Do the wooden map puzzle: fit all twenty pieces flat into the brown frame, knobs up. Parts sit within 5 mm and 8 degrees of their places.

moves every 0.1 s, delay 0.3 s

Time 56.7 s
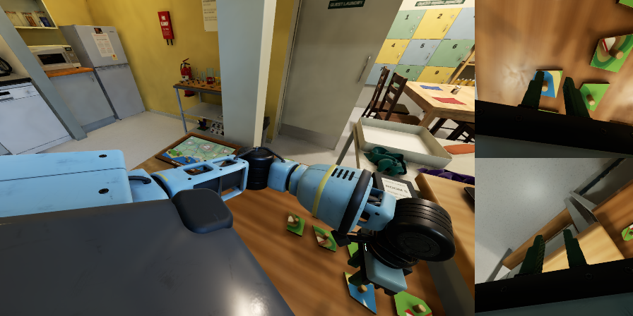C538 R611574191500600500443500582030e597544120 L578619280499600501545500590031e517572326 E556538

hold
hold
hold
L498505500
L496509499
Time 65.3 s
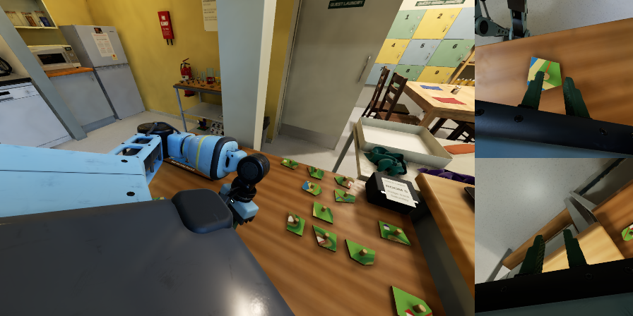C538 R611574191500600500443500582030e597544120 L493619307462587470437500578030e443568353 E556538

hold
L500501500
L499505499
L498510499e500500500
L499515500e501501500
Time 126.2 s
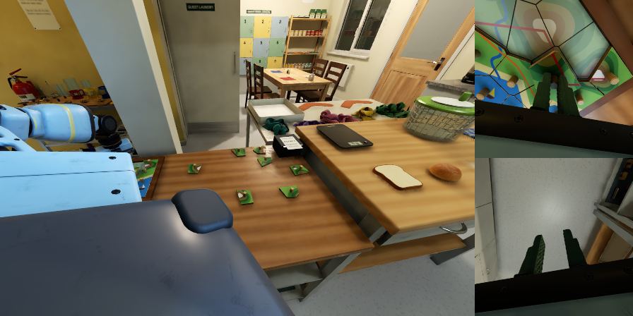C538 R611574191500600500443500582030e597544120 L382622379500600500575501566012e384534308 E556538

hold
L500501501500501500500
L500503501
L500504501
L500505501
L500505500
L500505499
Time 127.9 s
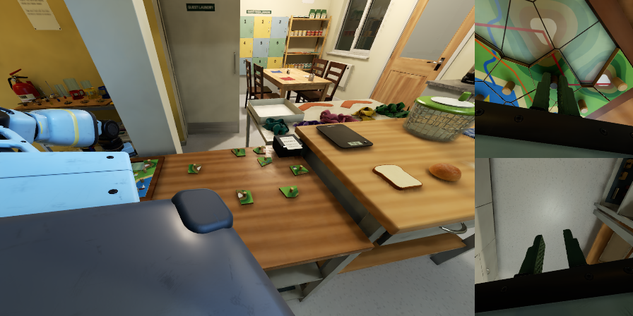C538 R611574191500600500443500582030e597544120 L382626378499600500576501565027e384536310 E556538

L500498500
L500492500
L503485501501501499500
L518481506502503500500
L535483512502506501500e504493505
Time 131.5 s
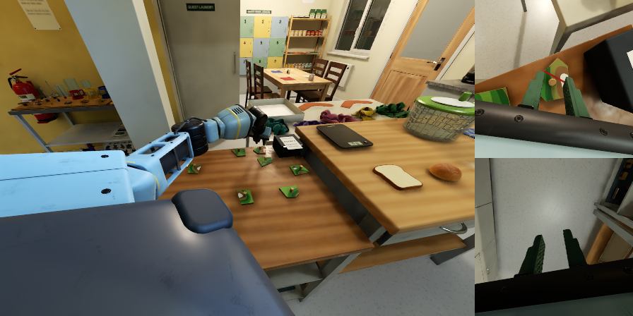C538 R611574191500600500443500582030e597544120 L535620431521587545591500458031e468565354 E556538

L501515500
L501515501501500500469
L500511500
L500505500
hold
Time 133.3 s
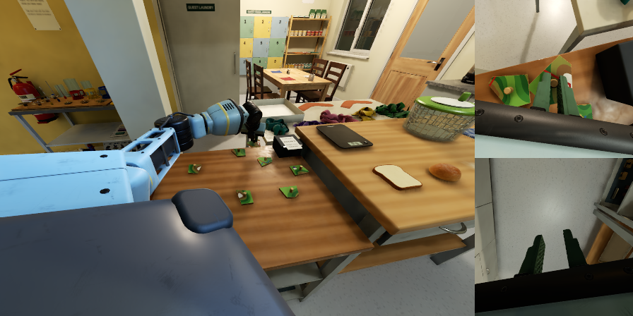C538 R612574191500600500443500582030e597544120 L520612427513587548597499475012e450561355 E556538

L438501481499484501500
L438501482499484500500
L438501482500484500500
L437501481500484500500
L438500481499485500500
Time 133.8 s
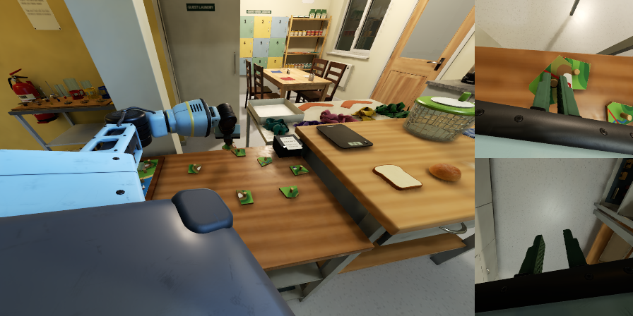C538 R612574191500600500443500582030e597544120 L487611417498586550600499505012e422554348 E556538

L438500482499485500500e465480475
L438500482499484500500e467483473
L439500482500484500500
L438501481500484501500
L438501481499484501500
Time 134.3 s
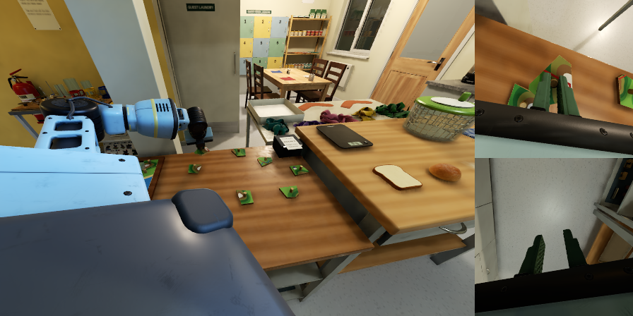C538 R612574191500600500443500582030e597544120 L453612407484587547594499533012e402543335 E556538

L439500481499484500500e479484471
L439499481500484500500e480487470
L439500481500485500500e483488471
L439500482500485500500e486488473
L439500482500484500500e488490475
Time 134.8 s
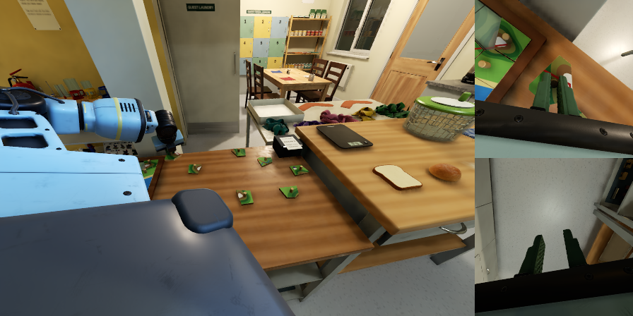C538 R612574191500600500443500582030e597544120 L420612396471587540580499560012e390533319 E556538

L439500481500484500500e490491477
L439500481500484501500e491494478
L440501481500485500500e492496480
L442503482500486500500e493499484
L452511485500488500500e495503490
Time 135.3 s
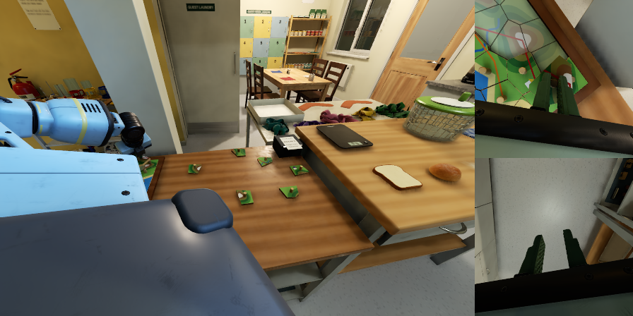C538 R612574191500600500443500582030e597544120 L386612386460587530559499580012e384528305 E556538

L466519489500491501500e498508499
L482520495
L493516498
L499509500500500500500
hold
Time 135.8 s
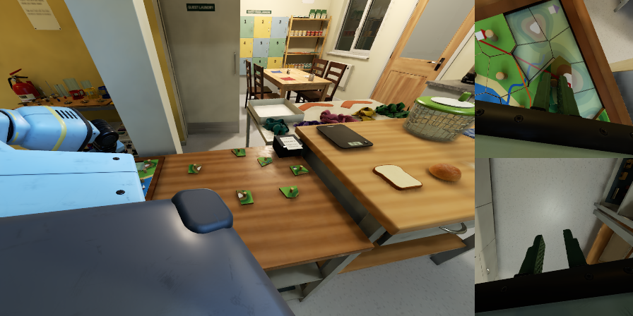C538 R611574191500600500443500582030e597544120 L364618379455587522543500590012e382530301 E556538

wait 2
L501501499
L502502499
L501503499
L501504499
L500506499
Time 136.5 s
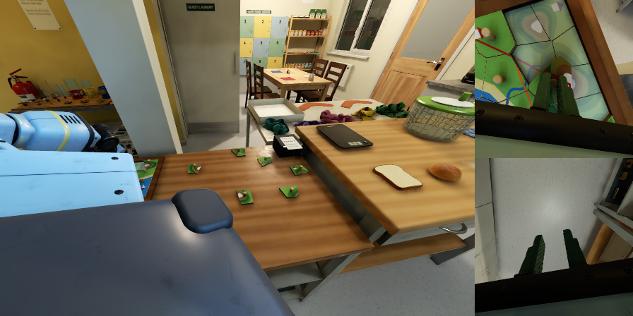C538 R611574191500600500443500582030e597544120 L364621379455587522543500590012e382531302 E556538

L501506499
L501505499
L501505500
L500505500
hold
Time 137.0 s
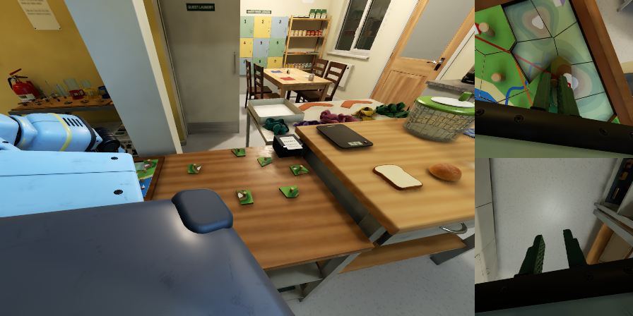C538 R611574191500600500443500582030e597544120 L364623378455587522543499590012e382532303 E556538

hold
L500502500500500499510
L500501500500500499519
hold
hold
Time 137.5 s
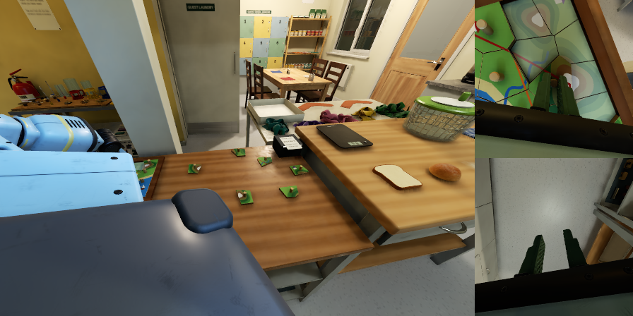C538 R611574191500600500443500582030e597544120 L364624378455587522543500590012e382532304 E556538

hold
L500498500
L500492500
L503485500
L519482503499502500500e500494497
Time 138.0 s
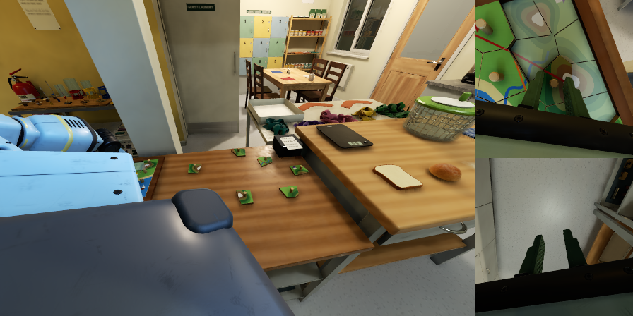C538 R611574191500600500443500582030e597544120 L364624378456587522543499590031e382532303 E556538

L538484506499505500500e502496503
L553491510499508499500e505498510
L561497511499509499500e507501517
L564500512500509499500e508504520
L564501512500510499500e510506523
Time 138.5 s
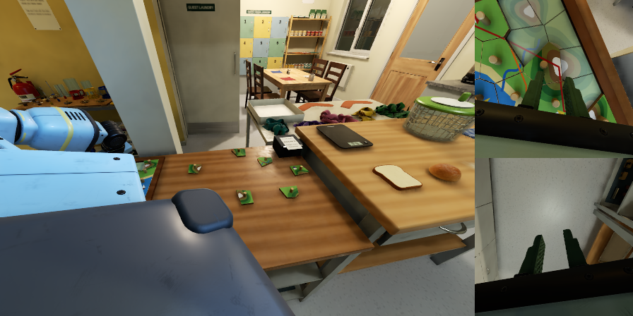C538 R611574191500600500443500582030e597544120 L379617381458587524549500587031e383529304 E556538

L563501511499510499500e512510526
L564500511498510499500e514512528
L565500512499510498500e517515530
L564501511499510498500e519517530
L564500511499510499500
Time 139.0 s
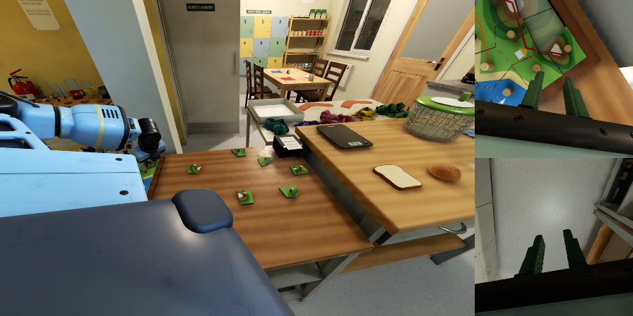C538 R612574191500600500443500582030e597544120 L414617387464588530564500576031e389534318 E556538

L564500511499510499500
L564500511498511499500
L564500511498512499500
L564500511499513499500
L564500511499514498500
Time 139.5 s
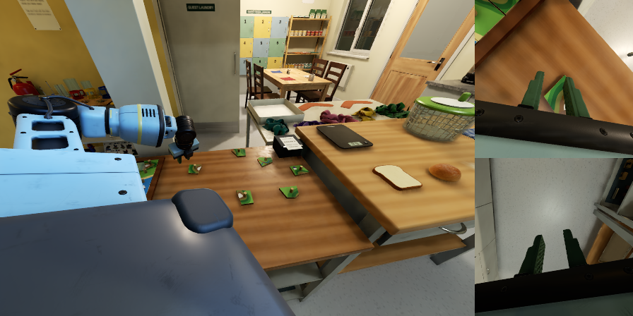C538 R612575191500600500443500582030e597544120 L449617393472590534578500563031e402543335 E556538

L564501511498514498500
L564501511498514499500
L564500511498514499500
L564499511498514499500e547514516
L564500511498514499500e549511513
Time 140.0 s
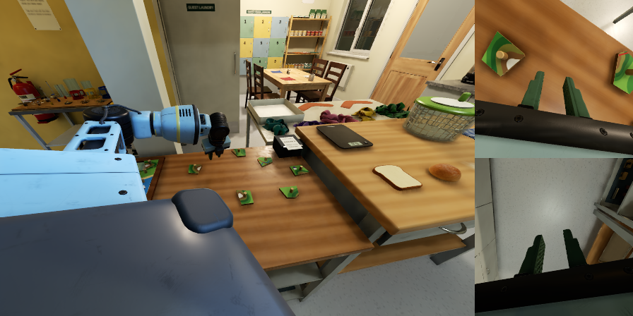C538 R612575191500600500443500582030e597544120 L484618399483592536591500541031e423554348 E556538

L564500511499514499500e552510510
L563500510499514499500e552509506
L561500510498514499500e554507503
L553502508498512500500e549506499
L544503507499510500500e543504497
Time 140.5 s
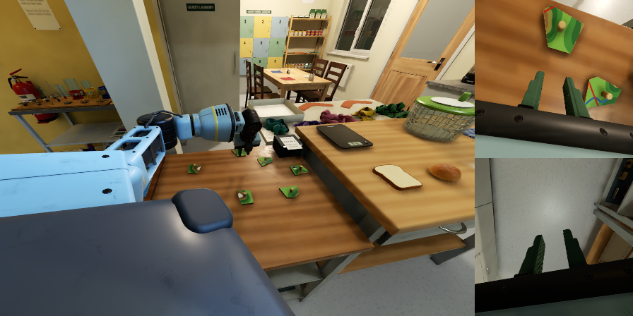C538 R612574191500600500443500582030e597544120 L518617405494593536599500516031e450561355 E556538

L530506506500507499500e528504496
L517508504500504499500e517503497
L506506502500502500500
L502502500
hold
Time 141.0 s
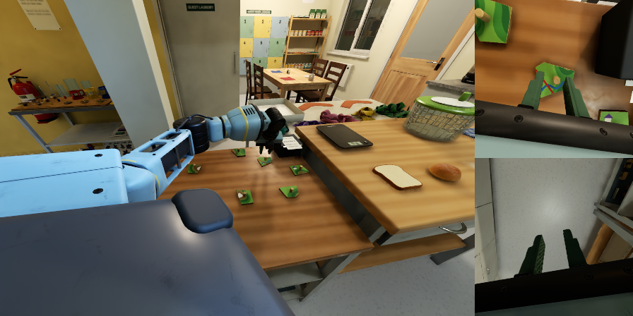C538 R612574191500600500443500582030e597544120 L539620409500594534600500500031e470563354 E556538

hold
L500506499
L500512498500500499500
L500516499
L500515500500500500469
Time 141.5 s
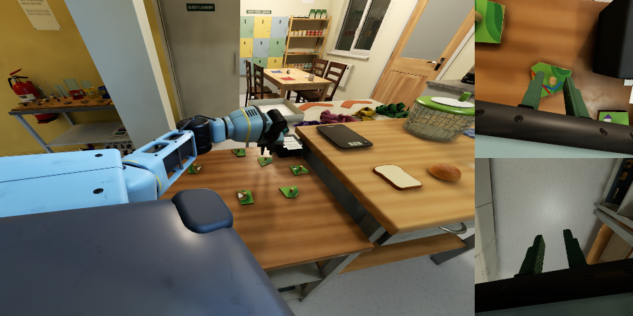C538 R612574191500600500443500582030e597544120 L540621408500594534600500499031e471563354 E556538

L500511500
L501505500
hold
hold
hold
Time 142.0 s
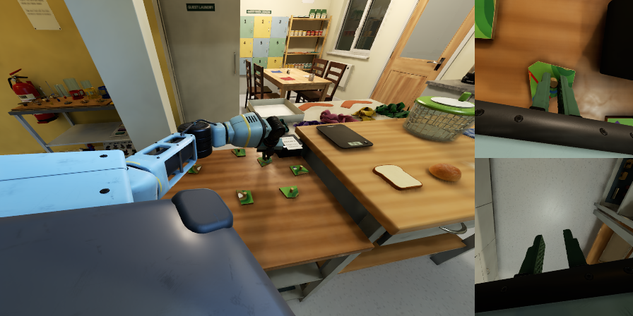C538 R612574191500600500443500582030e597544120 L540627408501594534600500499012e472566353 E556538

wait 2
L500493499
L498483499500499500500
L490470498500495500500
L477464496500491500500
L460472494500488500500
L446485492499486500500
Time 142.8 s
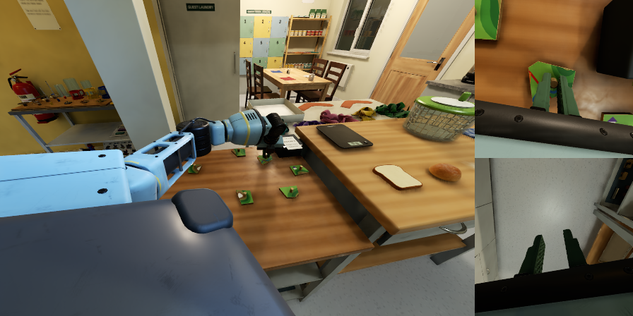C538 R612574191500600500443500582030e597544120 L538620407500594534600500502012e469563354 E556538

L438495490499485501500
L436499489500485501500
L436500489500485500500
L436501489499485500500
L436501490499485500500
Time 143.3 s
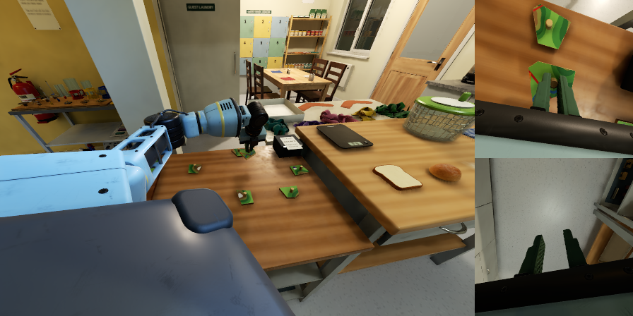C538 R612574191500600500443500582030e597544120 L510612403491594533596500527012e444559354 E556538

L437500490499485500500
L438500490500485500500
L437500489500485501500
L437500489499486501500e461483476
L437500490499486500500
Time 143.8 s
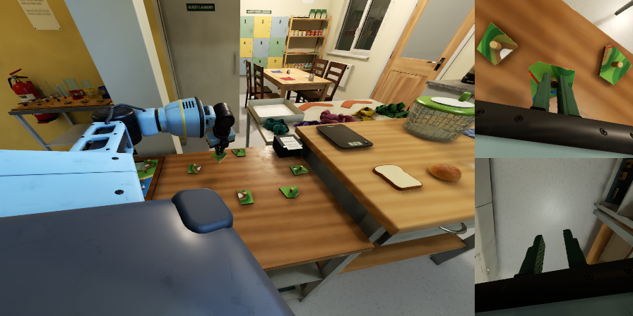C538 R612574191500600500443500582030e597544120 L476612397483594529585499552012e417551346 E556538

L438501490500485500500
L437500489500485500500
L437500489500486500500e472485469
L437500489500486500500e475488469
L438500490500485500500e479487470
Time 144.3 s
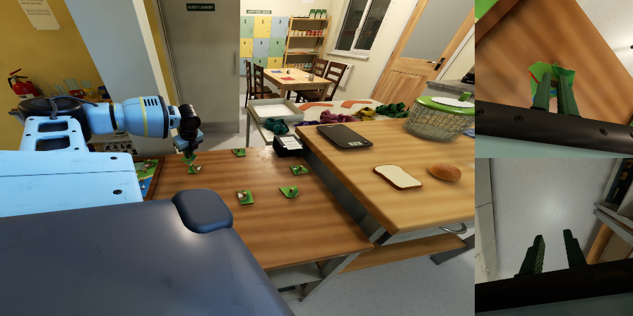C538 R612574191500600500443500582030e597544120 L442612391475594523568500574012e398540330 E556538

L438500490500485500500e482489472
L438500489499485500500e485492474
L437500489500485501500e487494476
L438500489500486501500e489495478
L438499490500486500500e490496479
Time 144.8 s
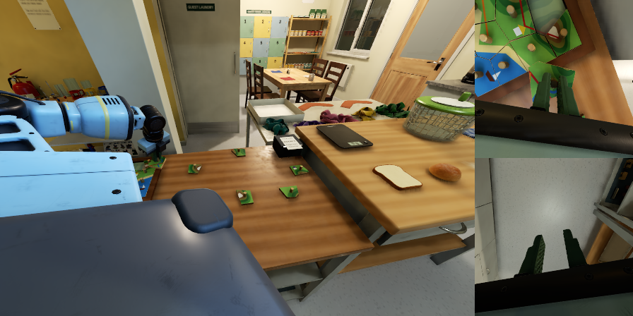C538 R612574191500600500443500582030e597544120 L407612386470594515545500589012e387535314 E556538

L438500489500486500500e492499483
L438500489500485500500e494501487
L439501489500485500500e496503491
L442503490500487500500e497506495
L453511492500490501500e498510500
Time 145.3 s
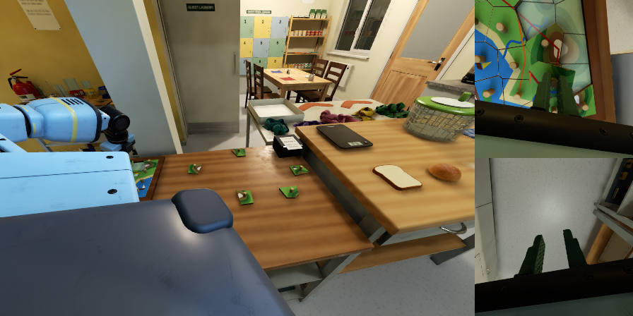C538 R612574191500600500443500582030e597544120 L374612380467594506519500598012e382533304 E556538

L466518494500492501500
L482520498
L493517500
L498509500
L500503500
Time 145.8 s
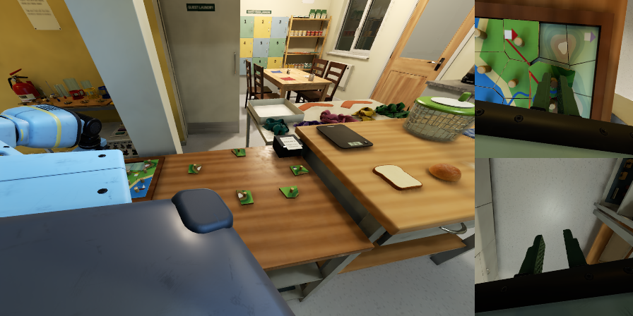C538 R612574191500600500443500582030e597544120 L351619376466594500502500600012e381539304 E556538

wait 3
L500500500
L500501500
L500504500
L500505500
L501505499
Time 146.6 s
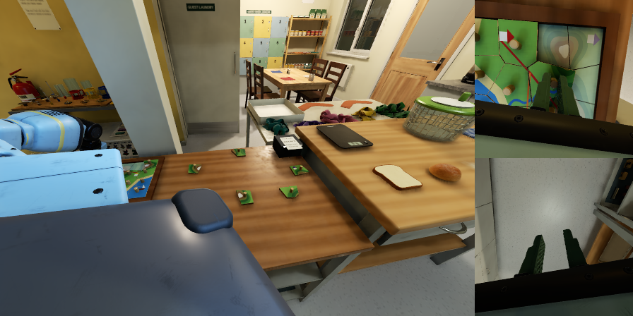C538 R612574191500600500443500582030e597544120 L351621376466594500502500600012e381540305 E556538

L501505498
L501505497
L501505498
L501504500
hold
